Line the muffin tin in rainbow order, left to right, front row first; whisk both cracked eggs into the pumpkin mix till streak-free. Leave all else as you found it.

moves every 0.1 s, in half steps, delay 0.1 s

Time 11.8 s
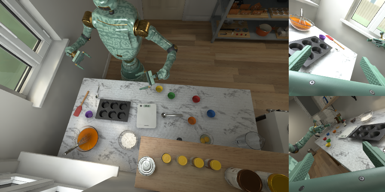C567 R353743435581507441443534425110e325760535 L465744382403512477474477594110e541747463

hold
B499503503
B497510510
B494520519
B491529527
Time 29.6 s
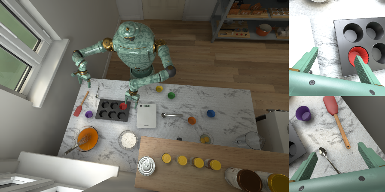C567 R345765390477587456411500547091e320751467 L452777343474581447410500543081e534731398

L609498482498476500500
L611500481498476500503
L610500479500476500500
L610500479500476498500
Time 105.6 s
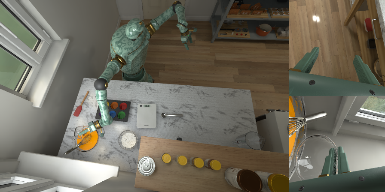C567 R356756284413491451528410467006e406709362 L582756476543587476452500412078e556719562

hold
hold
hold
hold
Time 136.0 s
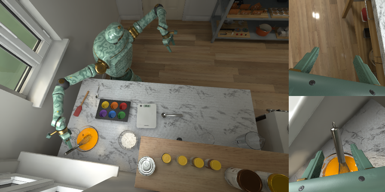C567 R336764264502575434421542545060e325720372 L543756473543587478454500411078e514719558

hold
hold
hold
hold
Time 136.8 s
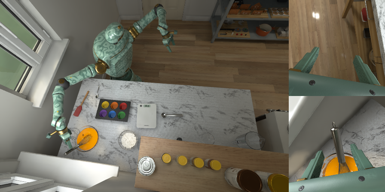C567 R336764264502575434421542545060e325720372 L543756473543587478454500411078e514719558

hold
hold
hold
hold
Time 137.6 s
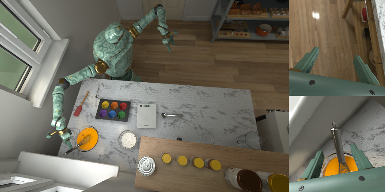C567 R336764264502575434421542545060e325720372 L543756473543587478454500411078e514719558

hold
hold
hold
hold
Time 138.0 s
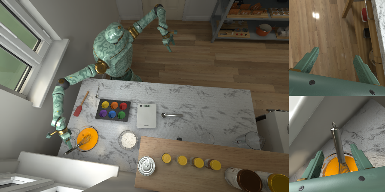C567 R336764264502575434421542545060e325720372 L543756473543587478454500411078e514719558

hold
hold
hold
hold
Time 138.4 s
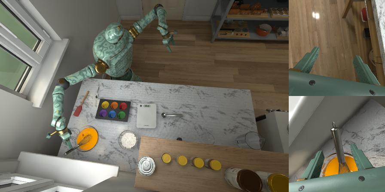C567 R336764264502575434421542545060e325720372 L543756473543587478454500411078e514719558

hold
hold
hold
hold
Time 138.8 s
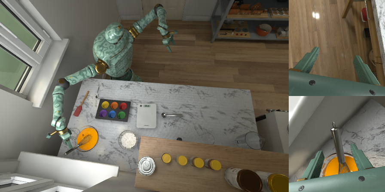C567 R336764264502575434421542545060e325720372 L543756473543587478454500411078e514719558

hold
hold
hold
hold
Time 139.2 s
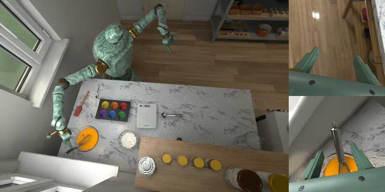C567 R336764264502575434421542545060e325720372 L543756473543587478454500411078e514719558

hold
hold
hold
hold
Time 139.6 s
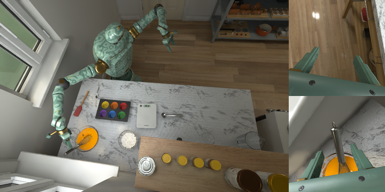C567 R336764264502575434421542545060e325720372 L543756473543587478454500411078e514719558

hold
hold
hold
hold
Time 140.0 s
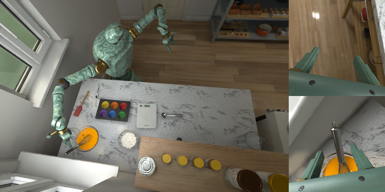C567 R336764264502575434421542545060e325720372 L543756473543587478454500411078e514719558

hold
hold
hold
hold
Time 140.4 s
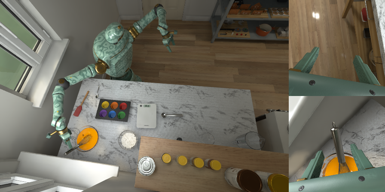C567 R336764264502575434421542545060e325720372 L543756473543587478454500411078e514719558

R498518486500502500500
R498538470
R498554458
R496554456
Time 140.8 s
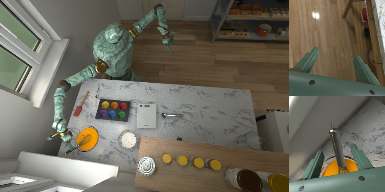C567 R336770259502575434421542546060e328725367 L543756473543587478454500411078e514719558

R497544462500502500500
R498532472
R500516484
hold
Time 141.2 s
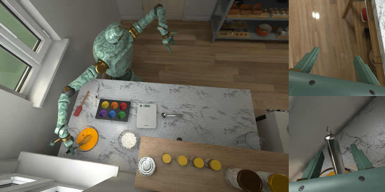C567 R336778253501575434422542546060e333732361 L543756473543587478454500411078e514719558

R498498500
R498498502500500500460
R500500502500500500460
R500498500500500500460
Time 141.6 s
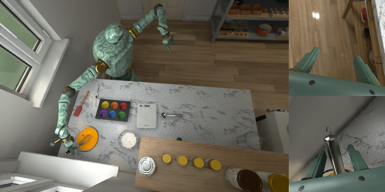C567 R336778253501575434422542546023e333732361 L543756473543587478454500411078e514719558

R498498500500500500477
R498498502
R493492511497508504500
R488484520495516509500
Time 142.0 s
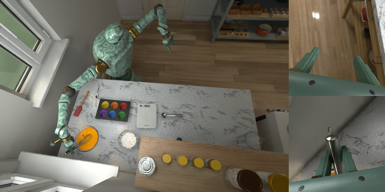C567 R335777253499575434423541548022e332731362 L543756473543587478454500411078e514719558

R486476530494524513500
R485472538492528515500e490444528
R485470540492532517500
R487472540492532517500
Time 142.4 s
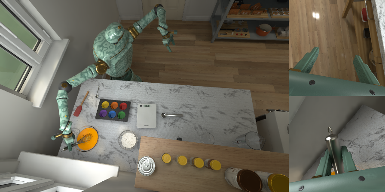C567 R332772260478570432429537560022e330720368 L543756473543587478454500411078e514719558

R493470537495530521500
R499468536495530521500
R503468536495528523500
R505470536495528523500
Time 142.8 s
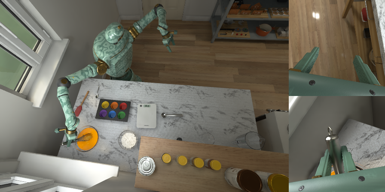C567 R331766268454561436438529572022e335710369 L543756473543587478454500411078e514719558

R508470531495528525500
R511470525497526527500
R512470515500524528500
R513474504501522526500
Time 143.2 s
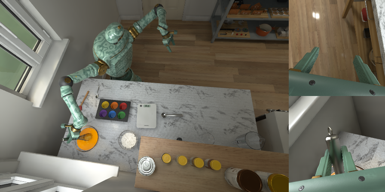C567 R333760273432548445447520582022e346704365 L543756473543587478454500411078e514719558

R507478495503520520500
R501486492504514514500
R497492494503508508500
hold
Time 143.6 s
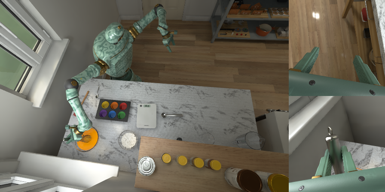C567 R334756272421541454455512588022e355705360 L543756473543587478454500411078e514719558

R500498500
hold
hold
hold
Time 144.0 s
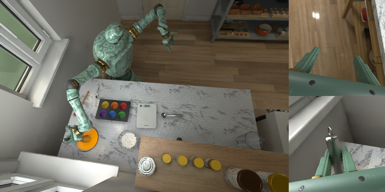C567 R334756271421541454455512588022e355705360 L543756473543587478454500411078e514719558

hold
hold
hold
hold
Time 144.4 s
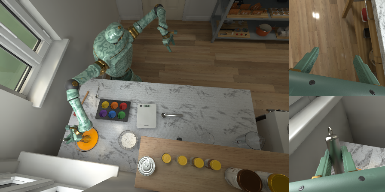C567 R334756271421541454455512588022e355705360 L543756473543587478454500411078e514719558

hold
R525498477
R548498463
R541502507
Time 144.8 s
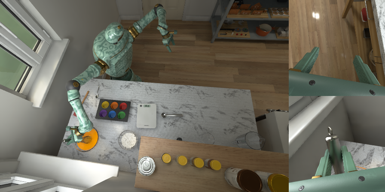C567 R339756267421541454455512588022e360707356 L543756473543587478454500411078e514719558

R511500565
R462502580497500496500
R422504551
R414504493
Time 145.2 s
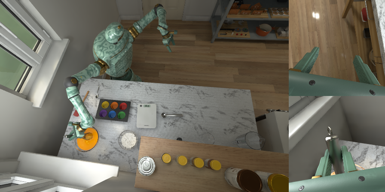C567 R333756279422541453454513588022e352700364 L543756473543587478454500411078e514719558

R432502446
R486500421
R536498425
R576498466
